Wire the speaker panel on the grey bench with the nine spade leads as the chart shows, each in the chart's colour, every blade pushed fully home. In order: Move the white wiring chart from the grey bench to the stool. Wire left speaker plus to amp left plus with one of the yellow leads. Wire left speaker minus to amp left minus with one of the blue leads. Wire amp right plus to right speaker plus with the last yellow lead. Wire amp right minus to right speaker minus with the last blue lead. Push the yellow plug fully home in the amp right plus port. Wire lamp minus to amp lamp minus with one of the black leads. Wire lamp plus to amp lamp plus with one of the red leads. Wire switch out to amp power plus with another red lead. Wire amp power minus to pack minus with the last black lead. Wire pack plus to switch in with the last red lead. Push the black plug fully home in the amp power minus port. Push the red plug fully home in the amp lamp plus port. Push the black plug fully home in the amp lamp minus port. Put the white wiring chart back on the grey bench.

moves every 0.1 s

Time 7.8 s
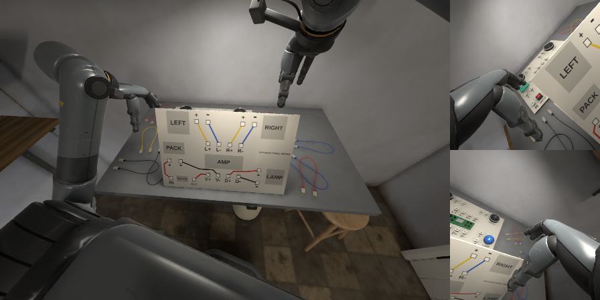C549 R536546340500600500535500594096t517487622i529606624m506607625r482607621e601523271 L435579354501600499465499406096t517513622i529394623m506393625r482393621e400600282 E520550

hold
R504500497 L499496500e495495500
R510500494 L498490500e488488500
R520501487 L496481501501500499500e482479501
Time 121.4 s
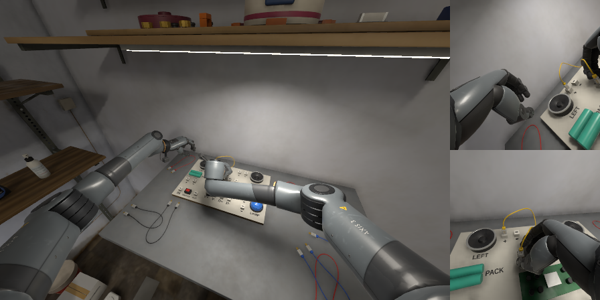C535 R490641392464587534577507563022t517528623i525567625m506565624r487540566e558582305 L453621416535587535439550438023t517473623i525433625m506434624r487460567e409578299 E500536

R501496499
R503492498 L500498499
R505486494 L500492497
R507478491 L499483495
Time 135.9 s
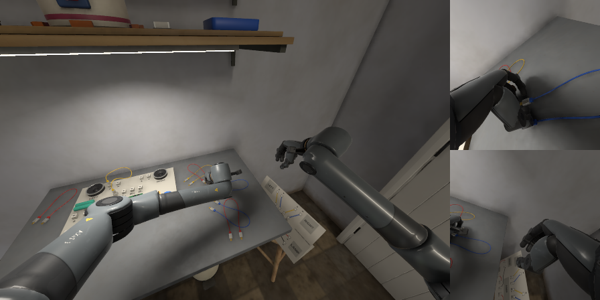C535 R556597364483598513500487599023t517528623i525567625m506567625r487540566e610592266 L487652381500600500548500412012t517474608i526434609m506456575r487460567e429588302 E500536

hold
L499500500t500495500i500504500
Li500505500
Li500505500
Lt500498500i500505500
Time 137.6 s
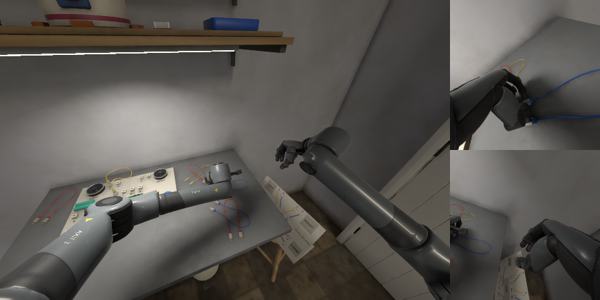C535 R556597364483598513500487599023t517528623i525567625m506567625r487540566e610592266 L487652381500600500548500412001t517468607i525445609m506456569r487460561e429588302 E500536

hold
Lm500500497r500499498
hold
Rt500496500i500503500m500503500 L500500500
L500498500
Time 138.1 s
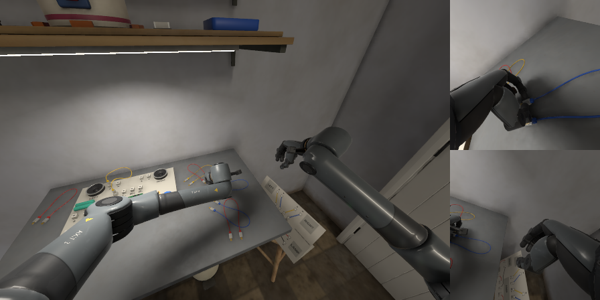C535 R556597364483598513500487599023t517528623i525567625m506567625r487540566e610592266 L487652381500600500548500412001t517468607i525445609m506456566r487459559e429588302 E500536

Ri500502500 L500494500
L500488500501501500500
L501479499502503500500
L501469499504505500500
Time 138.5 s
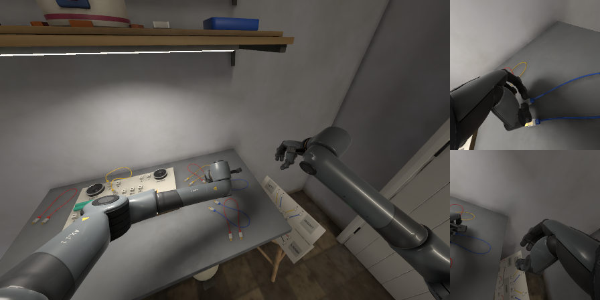C535 R556597364483598513500487599029t517524623i526569625m506570625r487540566e610592265 L487647381500600501547501412000t517467607i525445609m506456566r487459559e426587302 E500536

L502459499507508500500
L503449498510511501500e477481501
L503443498511513501500e475477500
L503441497512515501500e475478498
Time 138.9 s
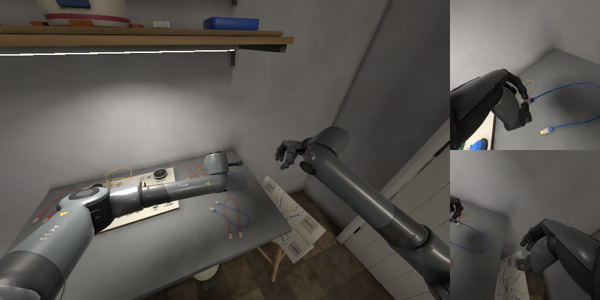C535 R556597364483598513500487599029t517524623i526569625m506570625r487540566e610592265 L488629380500599513535512407000t517467607i525445609m506456566r487459558e417579302 E500536

R498502500501500501500 L503439497512515500500e476480496
R495506499502500502500 L503439497513515500500e476478495
R489512499503499505500 L503440498513515500500e479477495
R482520499505498509500 L503439498513515501500e480477494
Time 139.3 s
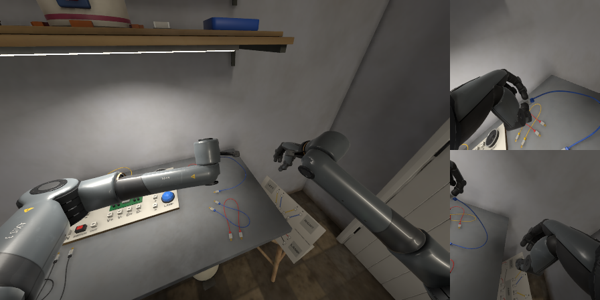C535 R555599364481597515501485599029t517524623i526569625m506570625r487540566e609594264 L489603380505595531513530406000t517467607i525445609m506456566r487459558e407570300 E500536

R476528498508498512500 L503440497512515501500
R471535498510498515500 L504440497513516500500
R467539498511498517500 L505441497513516500500
R466541498511497517500 L505441497514516500500e485480491
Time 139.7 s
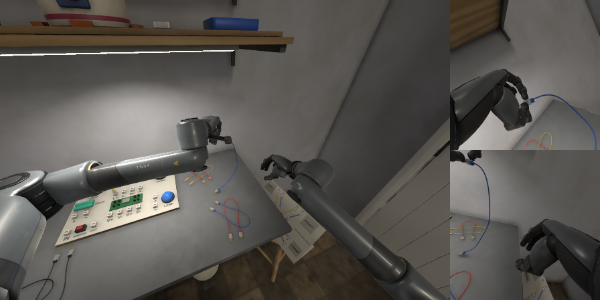C535 R541613364459587527502472596029t517524623i526569625m506570625r487540566e602608253 L492573379515587548489550414000t517467607i525445609m506456566r487459558e400562297 E500536

R467540498511497516500 L505444497514516500500e487479492
R471535498510498515500e482519485 L505450497513515501500e489483492
R476529499508499513500e472520481 L504459498510513500500e492488494
R484520499506499509500 L503471499507509500500e495492496
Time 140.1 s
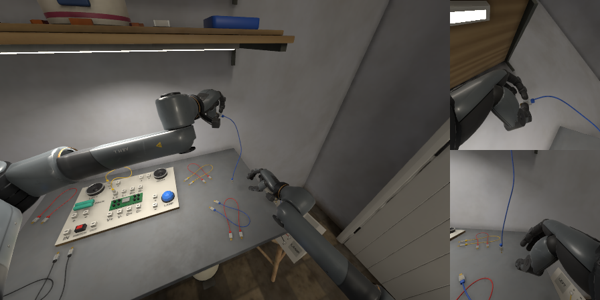C535 R528628364441572536506459591029t517524623i526569625m506570625r487540566e591618244 L494551378526577559471564429000t517467607i525445609m506456566r487459558e395554294 E500536

R490512499504500505500 L501484499504505500500e497495498
L500493500502502500500
R499502500500500501500
hold
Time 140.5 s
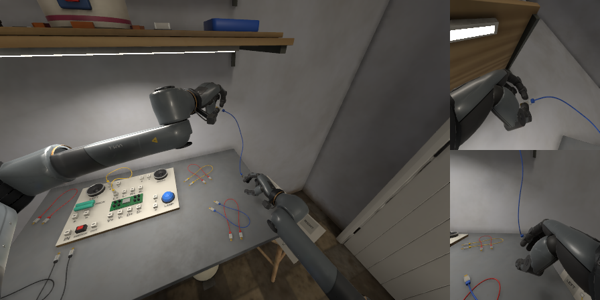C535 R525631364438568539507456590029t517524623i526569625m506570625r487540566e586621241 L495547378529575560468567433000t517467607i525445609m506456566r487459558e395553293 E500536

hold
R500499500
Lt500496499m500499499r500499499
hold
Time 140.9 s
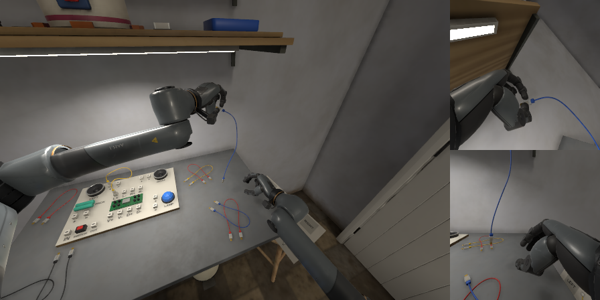C535 R525632364438568538508456590029t517524623i526569625m506570625r487540566e586621241 L495547378529575560468567433000t517467607i525445609m506456565r487458558e395553293 E500536

hold
hold
hold
hold
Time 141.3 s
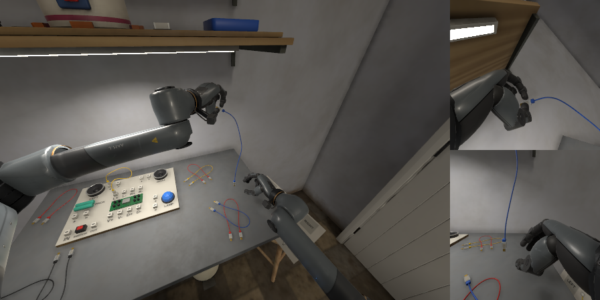C535 R525632364438568538508456590029t517524623i526569625m506570625r487540566e586621241 L495547378529575560468567433001t517467608i525445609m506455565r487458558e395553293 E500536

hold
hold
hold
hold
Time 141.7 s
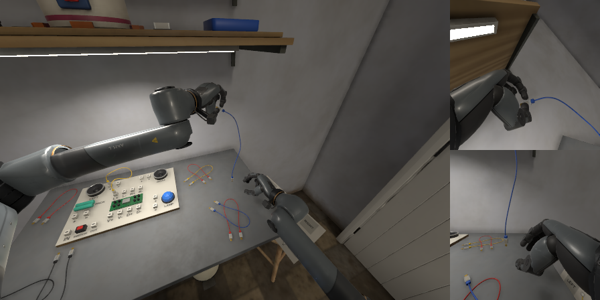C535 R525631364438568538508456590029t517524623i526569625m506570625r487540566e586621241 L495547378529575560468567433001t517467608i525445609m506455565r487458558e395553293 E500536

hold
hold
hold
hold
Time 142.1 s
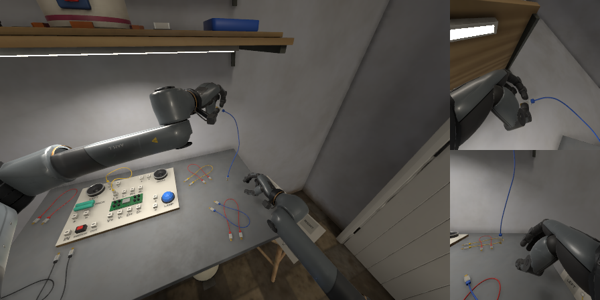C535 R525631364438568538508456590029t517524623i526569625m506570625r487540566e586621241 L495547378529575560468567433001t517467608i525445609m506455565r487458558e395553293 E500536

hold
hold
hold
hold
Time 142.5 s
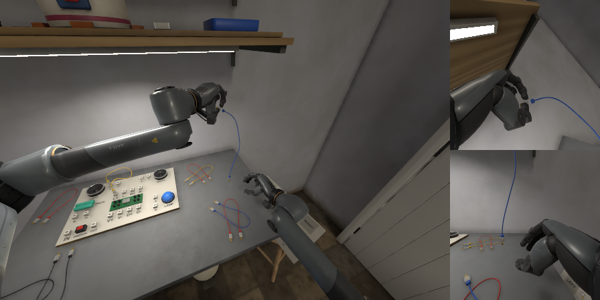C535 R525631364438568538508456590029t517524623i526569625m506570625r487540566e586621241 L495547378529575560468567433001t517467608i525445609m506455565r487458558e395553293 E500536

hold
hold
hold
hold
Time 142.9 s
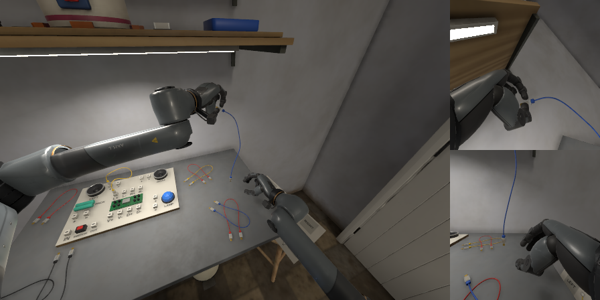C535 R525631364438568538508456590029t517524623i526569625m506570625r487540566e586621241 L495547378529575560468567433001t517467608i525445609m506455565r487458558e395553293 E500536

hold
hold
hold
hold
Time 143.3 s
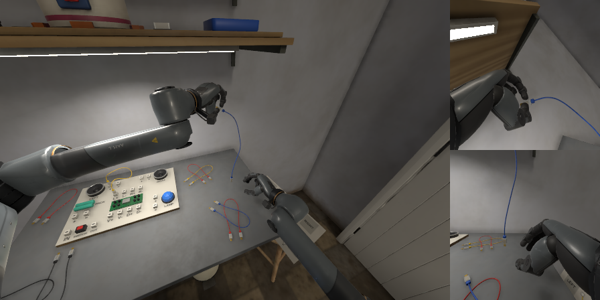C535 R525631364438568538508456590029t517524623i526569625m506570625r487540566e586621241 L495547378529575560468567433001t517467608i525445609m506455565r487458558e395553293 E500536

hold
hold
hold
hold
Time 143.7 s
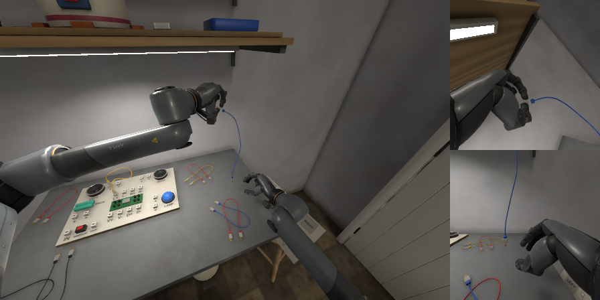C535 R525631364438568538508456590029t517524623i526569625m506570625r487540566e586621241 L495547378529575560468567433001t517467608i525445609m506455565r487458558e395553293 E500536

hold
hold
hold
hold
hold
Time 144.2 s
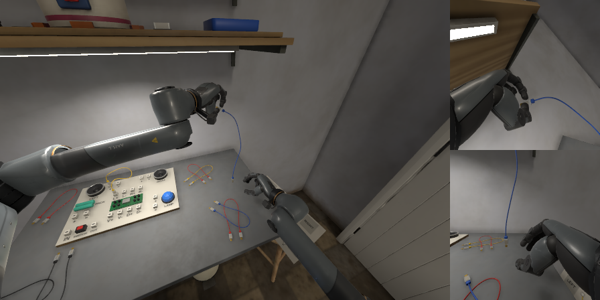C535 R525631364438568538508456590029t517524623i526569625m506570625r487540566e586621241 L495547378529575560468567433001t517467608i525445609m506455565r487458558e395553293 E500536

hold
hold
R499499502498501499500
R498498504494503497500
R496496508489507495500
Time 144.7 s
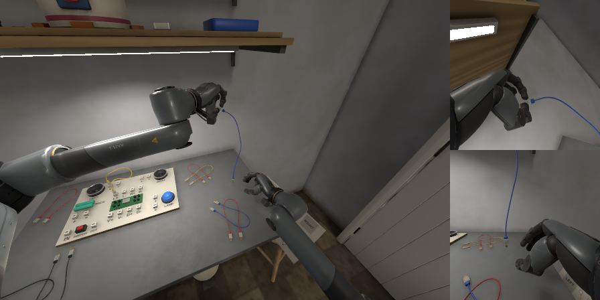C535 R525631365440571537509460591029t517524623i526569625m506570625r487540566e585622243 L495547378529575560468567433001t517467608i525445609m506455565r487458558e395553293 E500536

R495495511485510493500
R493494514482511491500
R492493515480513490500
R491493514480513490500
